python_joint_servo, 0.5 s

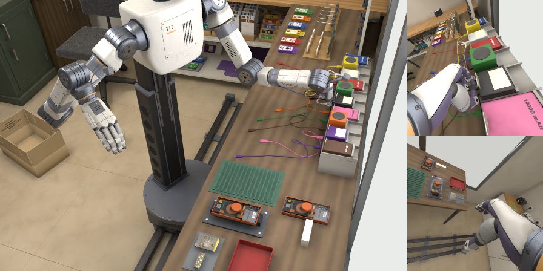R joints -14 59 56 126 75 -102 9, 357 -479 372, 0 0 -100, 100 0 0, 96, tips 15 -12 123, 21 106 124, 4 106 125, -13 107 122, -28 104 102. L joints 29 7 8 77 -38 -105 112, 558 449 95, 27 16 -95, 60 -80 3, 0, tips 12 -37 105, 18 -58 109, 7 -45 63, -10 -43 56, -22 -42 51. Torso joints 789. Base. Camera 1319 -883 1237, -58 47 -66, 67 74 -6
right.servo_j([-0.241, 1.025, 0.982, 2.199, 1.308, -1.780, 0.158])
right.gripper.move(0.096)
right.move_thumb(0.015, -0.012, 0.123)
right.move_index(0.021, 0.106, 0.124)
right.move_middle(0.004, 0.106, 0.125)
right.move_ring(-0.013, 0.107, 0.122)
right.move_little(-0.028, 0.104, 0.102)
left.servo_j([0.511, 0.126, 0.144, 1.337, -0.664, -1.834, 1.946])
left.gripper.move(0.000)
left.move_thumb(0.012, -0.037, 0.105)
left.move_index(0.018, -0.058, 0.109)
left.move_middle(0.007, -0.045, 0.063)
left.move_ring(-0.010, -0.043, 0.056)
left.move_little(-0.022, -0.042, 0.051)
torso.move(0.789)
base.move(0.000, 0.000, 0.000)

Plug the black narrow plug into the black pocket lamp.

right.servo_j([-0.241, 1.030, 0.974, 2.196, 1.306, -1.774, 0.160])
left.servo_j([0.541, 0.126, 0.157, 1.304, -0.653, -1.818, 1.952])
left.move_thumb(0.021, -0.058, 0.091)
left.move_index(0.024, -0.035, 0.091)
